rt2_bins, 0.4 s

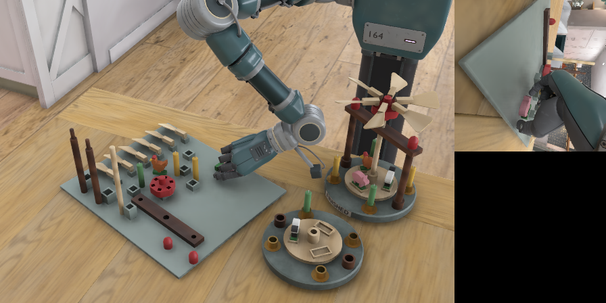R 390 -263 21, -26 -72 -64, 94 -34 0, 34, tips 15 13 125, 15 80 126, 6 43 74, -10 40 66, -22 39 59. Base. Camera 1322 143 869, -72 -32 -62, -40 92 0

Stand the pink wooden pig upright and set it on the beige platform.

0 128 128 128 128 128 128 186 128 132 128 128 124 128 128 128 128 128 128 128 128 128 128 128 128 128
